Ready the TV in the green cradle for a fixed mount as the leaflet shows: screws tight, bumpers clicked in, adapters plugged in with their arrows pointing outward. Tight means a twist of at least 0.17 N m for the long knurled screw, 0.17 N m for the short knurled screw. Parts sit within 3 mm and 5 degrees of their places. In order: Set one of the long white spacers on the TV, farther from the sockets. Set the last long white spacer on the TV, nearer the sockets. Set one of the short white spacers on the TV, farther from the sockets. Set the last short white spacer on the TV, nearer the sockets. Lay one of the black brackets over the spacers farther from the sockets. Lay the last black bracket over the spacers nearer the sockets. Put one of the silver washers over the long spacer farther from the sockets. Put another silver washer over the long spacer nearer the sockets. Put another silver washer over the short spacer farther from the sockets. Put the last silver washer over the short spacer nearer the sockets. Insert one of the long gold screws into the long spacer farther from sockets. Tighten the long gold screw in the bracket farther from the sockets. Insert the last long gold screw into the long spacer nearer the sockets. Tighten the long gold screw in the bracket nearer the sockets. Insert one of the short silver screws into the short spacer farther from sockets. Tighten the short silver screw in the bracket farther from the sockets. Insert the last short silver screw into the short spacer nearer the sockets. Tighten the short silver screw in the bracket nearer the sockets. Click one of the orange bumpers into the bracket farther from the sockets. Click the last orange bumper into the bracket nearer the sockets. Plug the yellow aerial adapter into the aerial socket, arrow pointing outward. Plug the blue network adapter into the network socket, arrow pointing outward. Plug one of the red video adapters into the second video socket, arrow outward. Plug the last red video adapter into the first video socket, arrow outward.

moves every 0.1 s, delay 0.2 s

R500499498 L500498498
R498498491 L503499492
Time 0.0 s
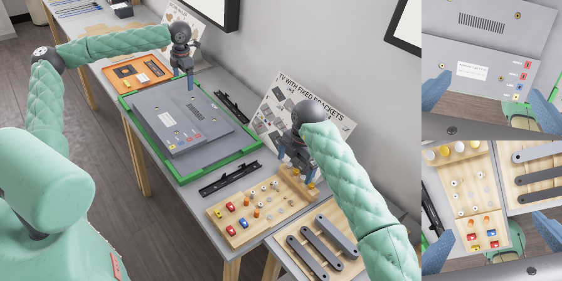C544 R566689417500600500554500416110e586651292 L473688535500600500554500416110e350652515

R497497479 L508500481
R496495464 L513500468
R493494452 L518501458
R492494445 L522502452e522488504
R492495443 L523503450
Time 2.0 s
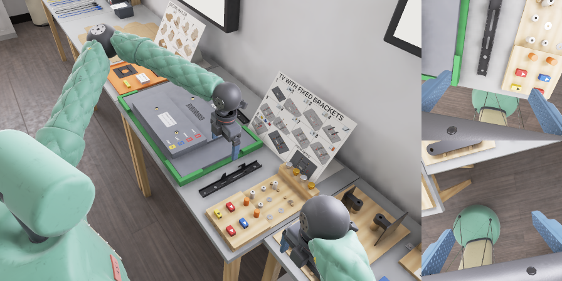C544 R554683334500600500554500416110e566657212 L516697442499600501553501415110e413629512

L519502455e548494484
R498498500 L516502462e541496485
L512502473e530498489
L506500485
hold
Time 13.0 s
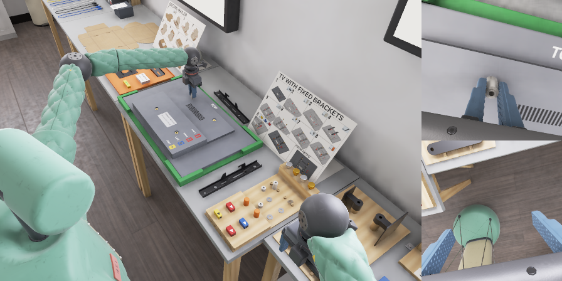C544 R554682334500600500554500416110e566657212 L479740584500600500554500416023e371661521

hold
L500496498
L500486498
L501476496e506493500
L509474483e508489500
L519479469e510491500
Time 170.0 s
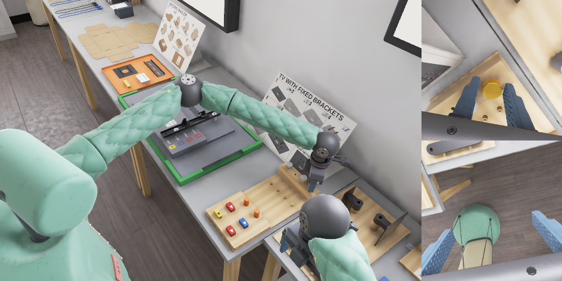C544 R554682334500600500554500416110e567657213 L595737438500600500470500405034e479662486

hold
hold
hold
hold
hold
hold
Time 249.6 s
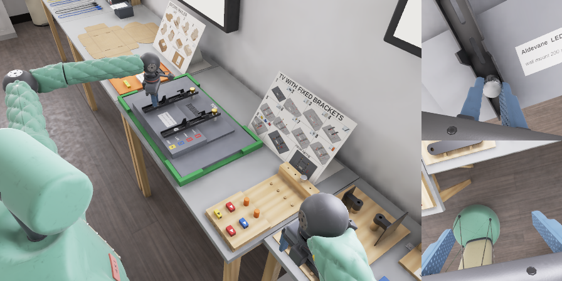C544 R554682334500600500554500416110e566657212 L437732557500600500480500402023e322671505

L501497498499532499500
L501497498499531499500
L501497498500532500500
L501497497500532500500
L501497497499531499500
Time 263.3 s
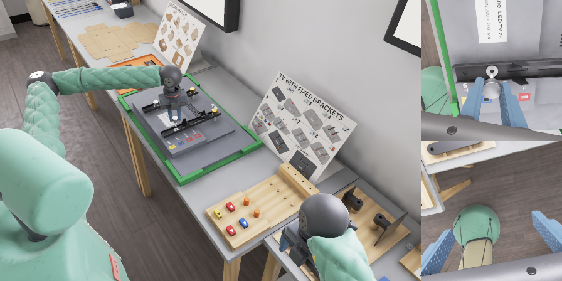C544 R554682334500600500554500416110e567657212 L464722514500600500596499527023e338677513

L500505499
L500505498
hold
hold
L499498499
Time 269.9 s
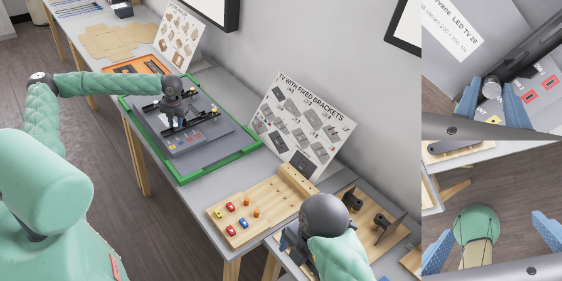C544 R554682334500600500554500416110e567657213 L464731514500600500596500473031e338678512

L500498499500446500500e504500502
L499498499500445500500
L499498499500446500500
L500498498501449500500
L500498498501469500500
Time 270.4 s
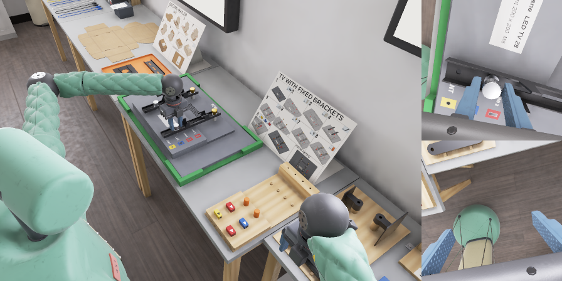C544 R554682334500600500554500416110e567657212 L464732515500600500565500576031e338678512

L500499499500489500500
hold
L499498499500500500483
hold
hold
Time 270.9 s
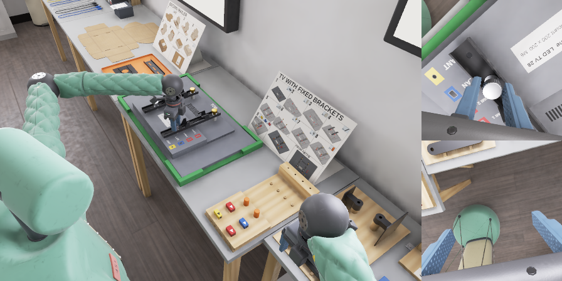C544 R554682334500600500554500416110e567657212 L464732514500600500532500595031e338679513

hold
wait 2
L500498498500523500500
L500498498500546500500
L500498498500553500500
L500498498500554500500e503500502
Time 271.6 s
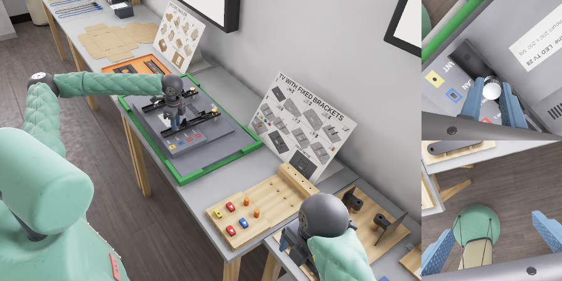C544 R554682334500600500554500416110e567657212 L464732515500600500553500585023e338679513

L500498498500556500500
L500498498500555500500
L500498498500555500500
L500498498500555500500
L500497498500555500500
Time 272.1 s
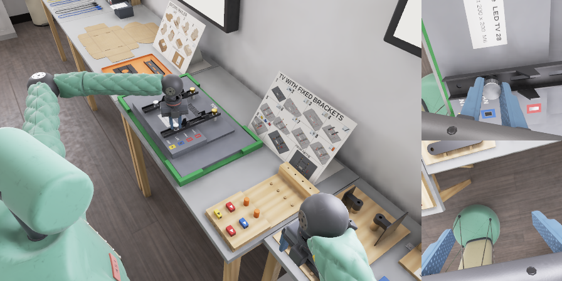C544 R554682334500600500554500416110e566657212 L464732515500600500600500498023e338679513

L500497498500555500500
L500497498500554500500e503500502
L500497498500554500500
L500497498500554500500
L500497498500555500500
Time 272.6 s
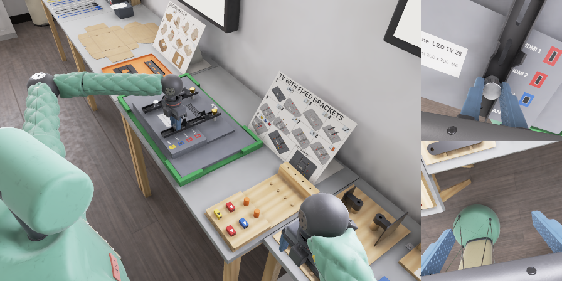C544 R554682334500600500554500416110e566657212 L464732515500600500558500419023e338678512

L500497498500554500500
L500497498500555500500
L500497498500554500500e505498503
L500497498500555500500
L500497498500556500500
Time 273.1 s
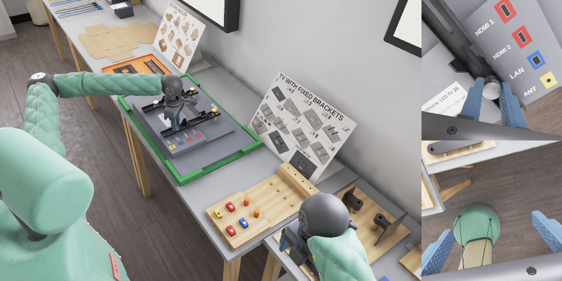C544 R554682334500600500554500416110e566657212 L464732515500600500461500408023e338679512

L500497498500556500500
L500497498500555500500
L500497498500554500500
L500497498501555500500
L500497498501554500500
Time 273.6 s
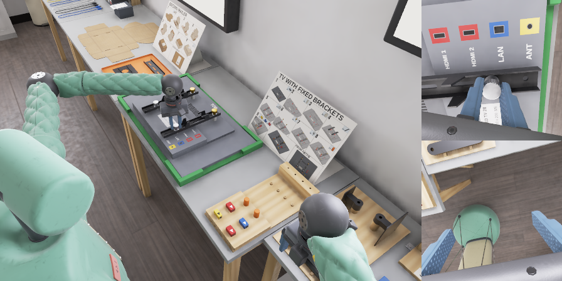C544 R554682334500600500554500416110e567657212 L464732515500600500401500486023e338678512

L500497498500555500500
L500497498500554500500
L500497498500554500500e505500502
L500497498500551500510
L500497498500531500508
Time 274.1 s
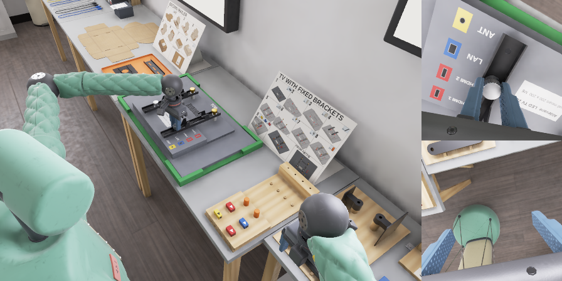C544 R554682334500600500554500416110e566657212 L464732515500600500445500584023e338678512

L500497498500511500500
L499498499
L499499499500496500500
L499499499500477500500
L500498499500456500500
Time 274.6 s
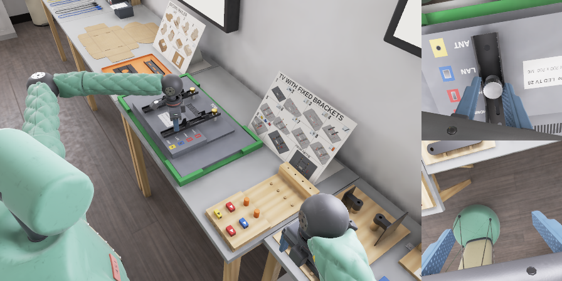C544 R554682334500600500554500416110e567657212 L464731514500600500481500598031e338678512

L500498499500447500500
L500498499500446500500
L499498499500445500500e505500502
L499498499500446500500
L500498499500445500500
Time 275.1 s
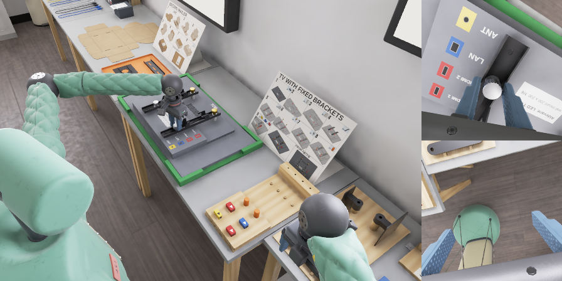C544 R554682334500600500554500416110e567657213 L464732514501600500419500559031e338679512

L500499498500446500500
L500498499500446500500
L499498499500446500500
L499498499500445500500e505501502
L500498499500446500500
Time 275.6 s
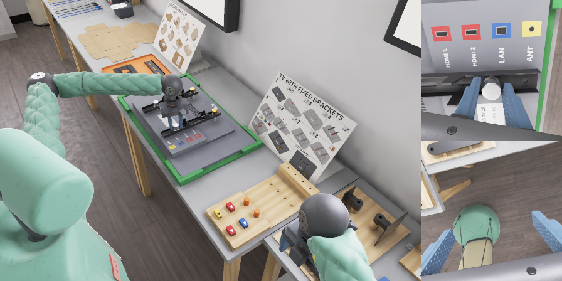C544 R554682334500600500554500416110e567657213 L464732515501600500412501452031e337679512

L500498499500444500500
L500498498500446500500
L500498498500445500500e504501502
L499499499500446500500
L499498499500445500500
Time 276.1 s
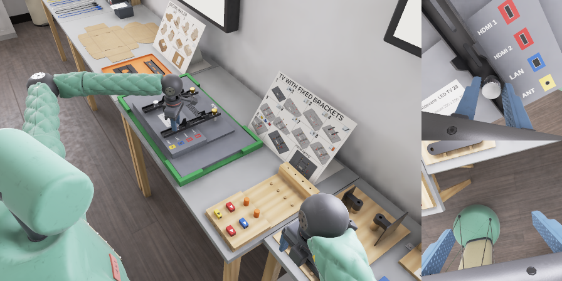C544 R554682334500600500554500416110e567657213 L464731514500600500486500401031e338679512

L499499499500446500500
L500498499500444500500
L500498499500445499500
L500498498500445499500e504499502
L499498499500445500500
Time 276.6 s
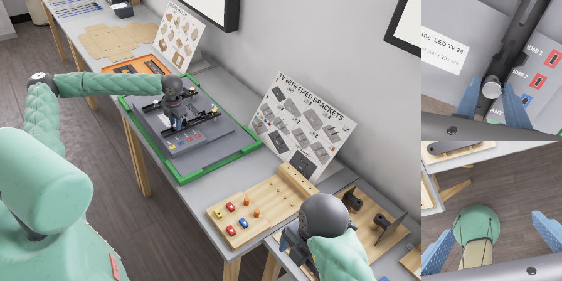C544 R554682334500600500554500416110e567657212 L464732514500600500583500445031e338679512

L500497499500446500500
L500499498500446500500
L500499499500445500500
L500498499500445500500
L499498499500445500500
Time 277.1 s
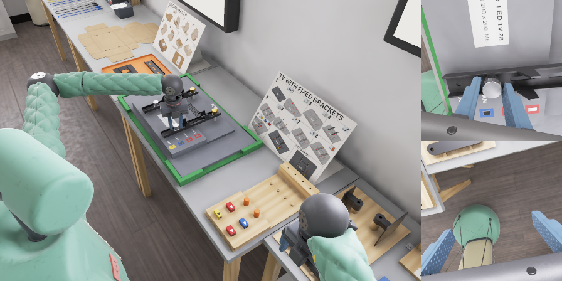C544 R554682334500600500554500416110e567657212 L464732514500600500591500542031e338679513

L499498499500451499500
L500498499501468499500e504498502
L500498499500489500500
L500498499500498500500
L499498498500500500483
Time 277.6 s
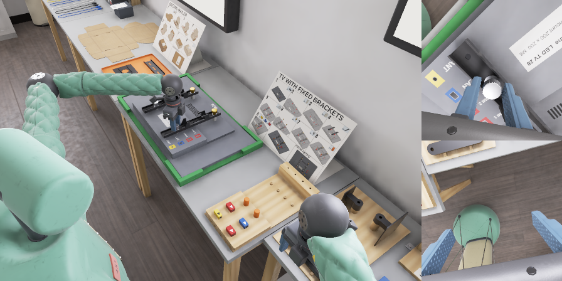C544 R554682334500600500554500416110e567657213 L464732514500600500533500595031e338678512

L499498498
hold
hold
hold
hold
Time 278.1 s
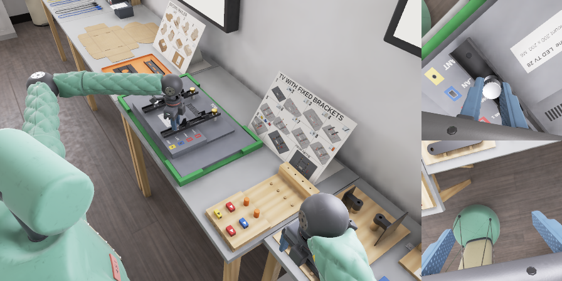C544 R554682334500600500554500416110e567657213 L464732515500600500532500595023e337678512

L500498498500523500500
L500498498500546500500
L500498498500554500500
L500498498500555500500
L500498498501556500500
L500498498501555500500
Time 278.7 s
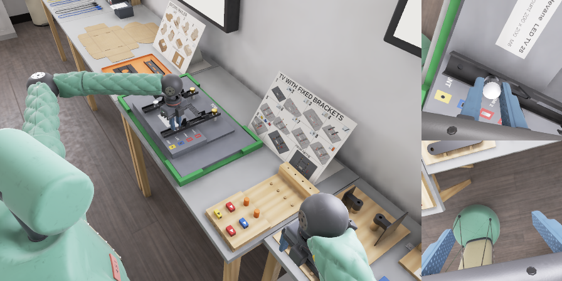C544 R554682334500600500554500416110e567657212 L464732515500600500582500557023e338678512

L500498498500555500500
L500498498500555500500
L500498498500554500500e504500502
L500498498500554500500
L500498498500554500500
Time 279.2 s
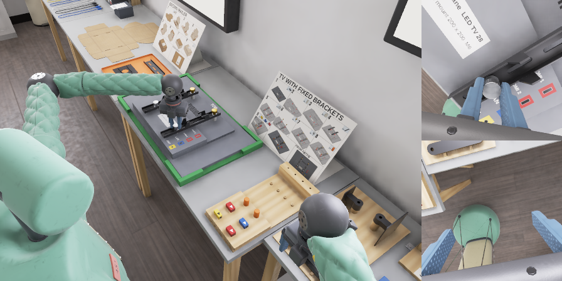C544 R554682334500600500554500416110e566657212 L464732515500600500591500458023e338678512

L500498498500554500500
L500498498500555500500
L500498498500556500500
L500498498501555500500e504500502
L500498498501555500500
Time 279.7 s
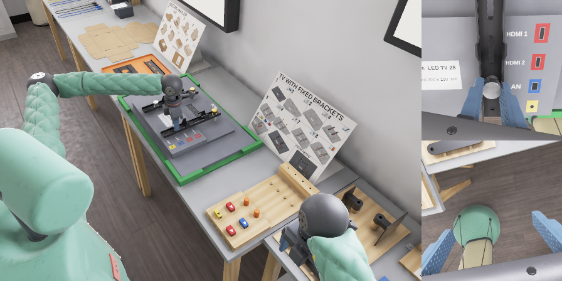C544 R554682334500600500554500416110e566657212 L464732515500600500521500402023e338679512

L500498498501554500500
L500498498500554500500
L500498498500555500500
L500498498500554500500
L500498498500554500500
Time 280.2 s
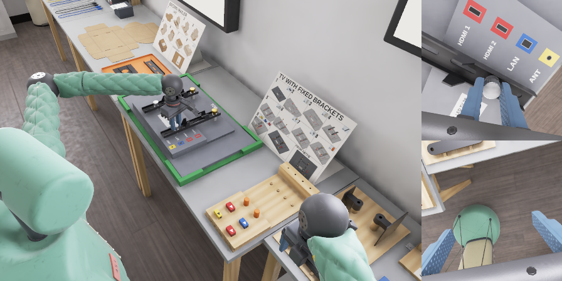C544 R554682334500600500554500416110e566657212 L464732515500600500427500432023e338678512

L500498498500555500500e505498503
L500498498500554500500
L500498498501557500500
L500498498501556500500
L500498498500556500500
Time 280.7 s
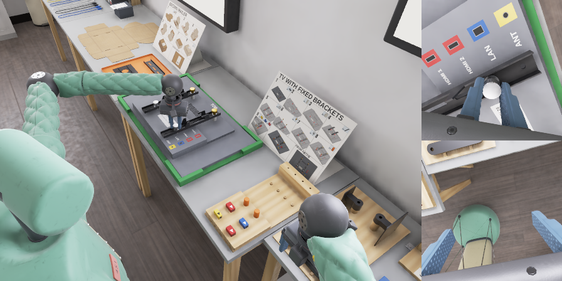C544 R554682334500600500554500416110e567658212 L464732515500600500403500526023e338678513

L500498498500555500500
L500498498500552500510
L500498498500533500508
hold
hold
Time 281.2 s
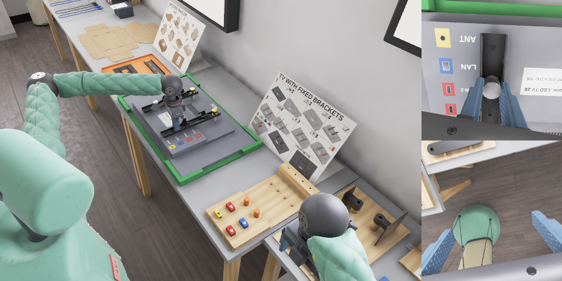C544 R554682334500600500554500416110e567657212 L464732514500600500477500597031e338678512

L499498499500496500500
L499498499500477500500
L500498499500457500500
L500498499500448500500
L499499499500445500500e505499502
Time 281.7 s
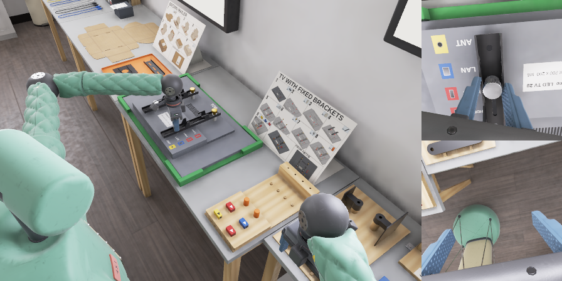C544 R554682334500600500554500416110e567657213 L464732514500600500466500594031e337678512

L499499499500446500500
L500498499500446500500
L500498498500445500500
L500498499500446500500
L499498499500445500500
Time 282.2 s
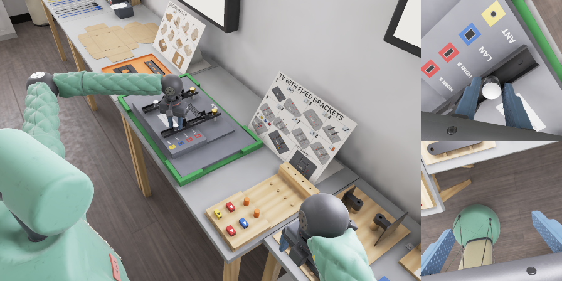C544 R554682334500600500554500416110e567657213 L464732514500600500402500521031e337678512

L499498499500446500500
L500498499500445500500
L500498499500445500500e505501502
L500499499500446500500
L499499498500446500500
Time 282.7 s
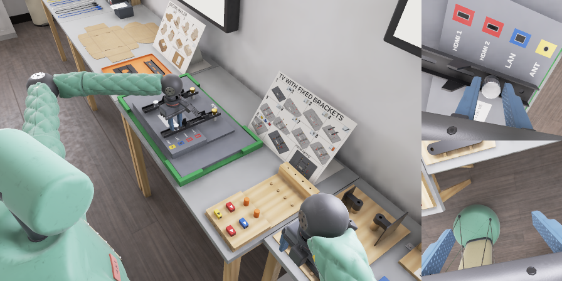C544 R554682334500600500554500416110e567657213 L464731514500600500431500428031e338679512

L499499498500445500500
L500497499500445500500
L500498499500445500500e505499503
L500498499500444500500
L500497499500445500500
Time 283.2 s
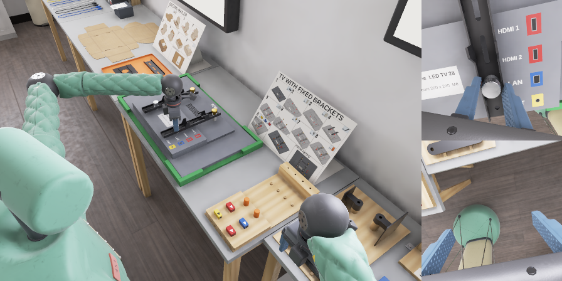C544 R554682334500600500554500416110e567657212 L464731514500600500525500403031e338679512

L499498498500445500500
L499499499500445499500
L500498499500446499500
L500498499500446500500
L500499499500446500500
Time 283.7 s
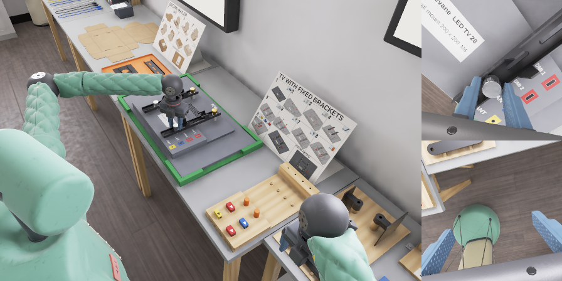C544 R554682334500600500554500416110e567657213 L464732514500600500596500473031e338678512

L500498499500446500500
L499498499500445500500e504499502
L499498498500446500500
L500498499500449500500
L500499499500469500500
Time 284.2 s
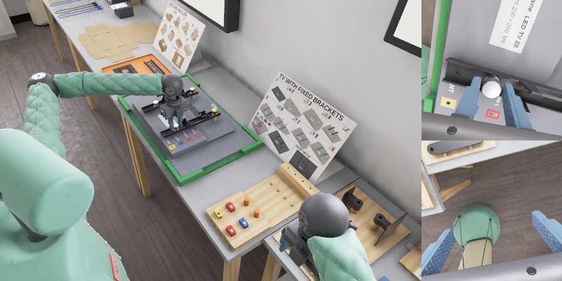C544 R554682334500600500554500416110e567657213 L464732514500600500573500568031e338678513

L500499499501489500500
L499498498501498500500
L499498498500500500483
hold
hold
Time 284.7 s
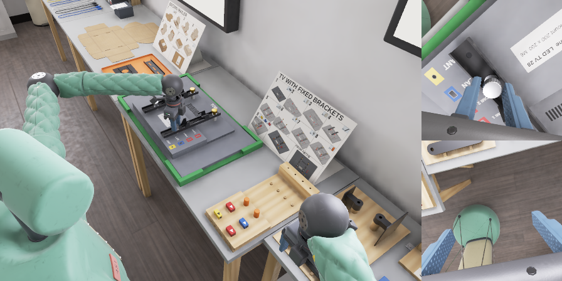C544 R554682334500600500554500416110e567657213 L464732514500600500532500595031e338678513

hold
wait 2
L500498498500523500500
L500498498500546500500
L500498498500554500500
L500498498500555500500
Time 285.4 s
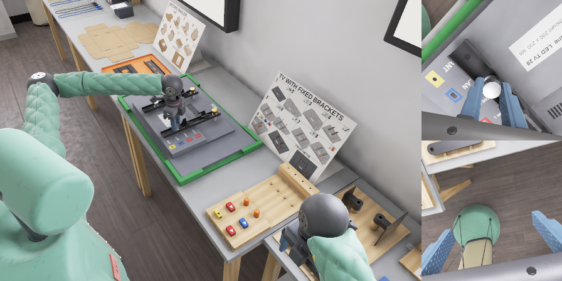C544 R554682334500600500554500416110e567657212 L464732515500600500545500589023e338678512

L500498498500554500500
L500498498500555500500e504500502
L500498498500555500500
L500498498500556500500
L500498498500556500500
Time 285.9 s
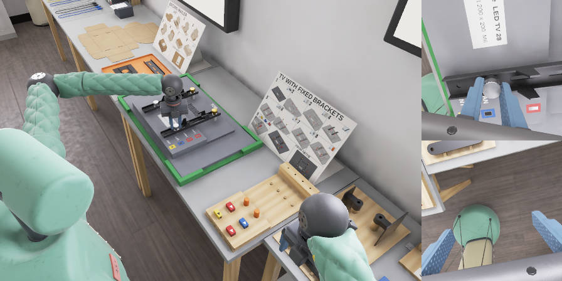C544 R554682334500600500554500416110e566657212 L464732515500600500600500499023e338678512

L500498498500555500500
L500498498500556500500
L500498498500554500500e505498503
L500498498500556500500
L500498498501558500500
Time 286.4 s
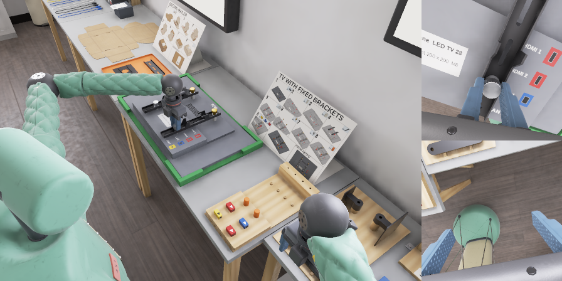C544 R554682334500600500554500416110e567657212 L464732515500600500559500420023e338679512

L500498498501556500500
L500498498500555500500
L500498498500556500500
L500498498501556500500
L500498498501555500500
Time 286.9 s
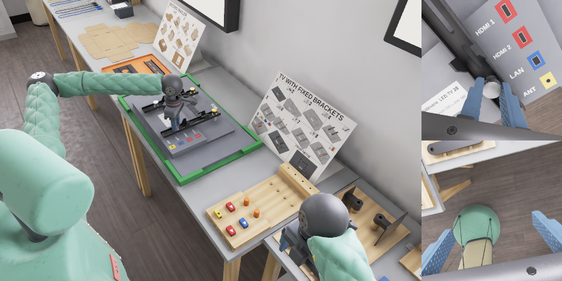C544 R554682334500600500554500416110e567657213 L464732515500600500462500408023e338678512

L500498498500554500500
L500498498500555500500
L500498498500555500500e505499502
L500498498500555500500
L500497498500556500500
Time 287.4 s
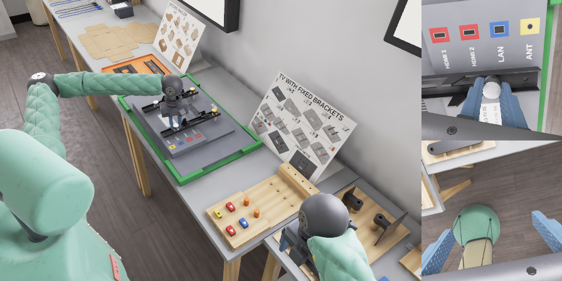C544 R554682334500600500554500416110e567657212 L464732515500600500400500495023e338678513

L500497498500556500500
L500497498500555500500
L500497498500555500500
L500497498500551500510
L500497498500531500508
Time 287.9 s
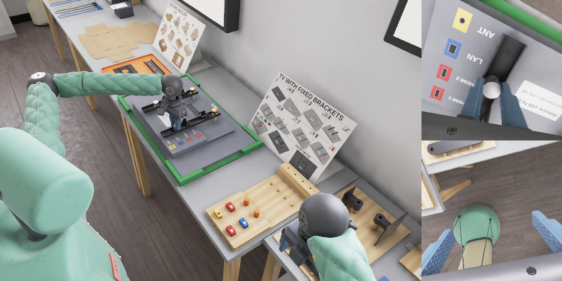C544 R554682334500600500554500416110e566657212 L464732515500600500446500584023e338678512

hold
hold
L499499499500497500500
L499499499500479500500
L499498499500459500500
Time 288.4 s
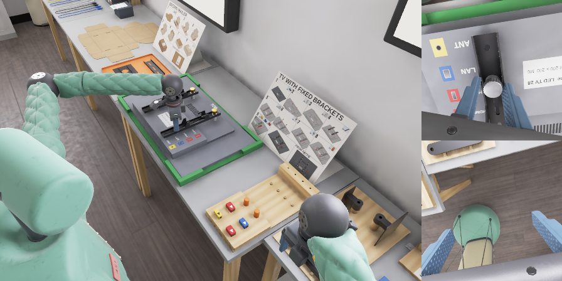C544 R554682334500600500554500416110e566657212 L464731514500600500481500598031e338678512

L500498499500451500500e505498503
L500498499500449500500
L500497499500448500500
L499498499500449500500
L500499499500450500500
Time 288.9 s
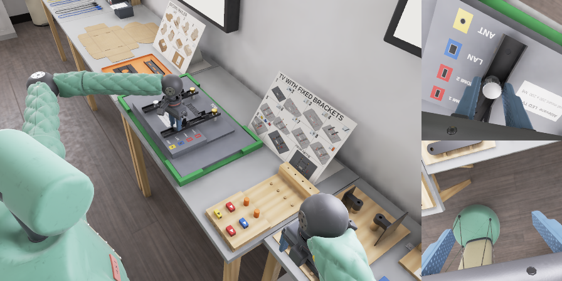C544 R554682334500600500554500416110e567658213 L464732514500600500422500563031e338678512

L500498499500449500500
L500498498500449500500
L499498498500449500500
L499498499500449500500
L500498499500449500500
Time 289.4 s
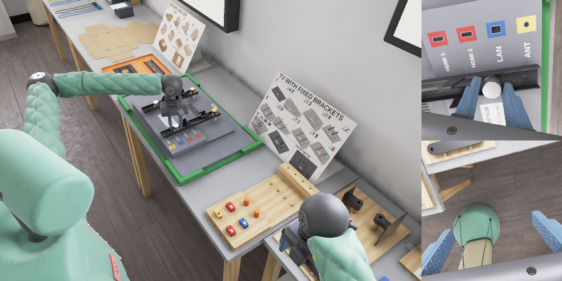C544 R554682334500600500554500416110e567657213 L464732514500600500404500472031e338678512

L500499499500450500500
L500499499500449500500e505500502
L500498499500448500500
L499498499500449500500
L499499499500450500500
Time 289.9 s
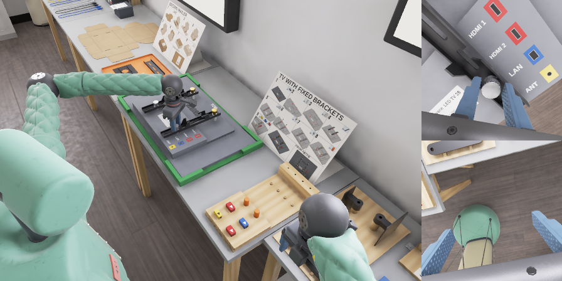C544 R554682334500600500554500416110e567657213 L464732514500600500468500405031e338678512

L500498499500448500500
L500498498500449500500
L499498499500450500500
L499498499500448500500e504500502
L500498499500449500500
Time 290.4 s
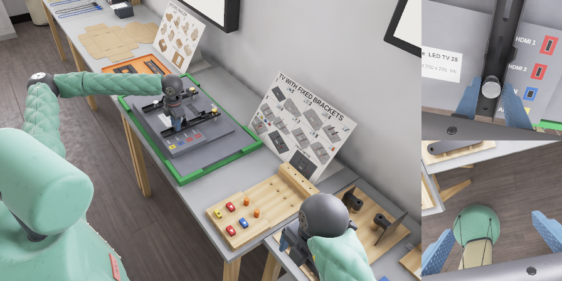C544 R554682334500600500554500416110e567657212 L464732514500600500559500419031e338679512

L500498499500450500500
L500498499500453500500
L500498498500470500500
L499499498500489500500
hold
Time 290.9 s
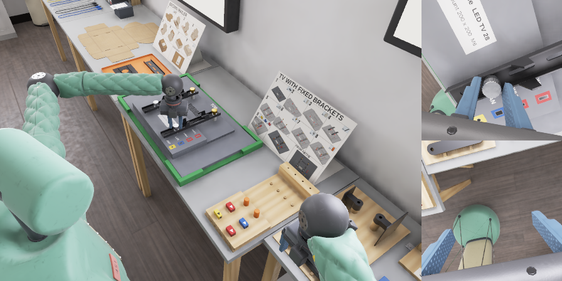C544 R554682334500600500554500416110e567657212 L464731515500600500600500501031e338679513

L500498499500500500483
L500498499
hold
hold
hold
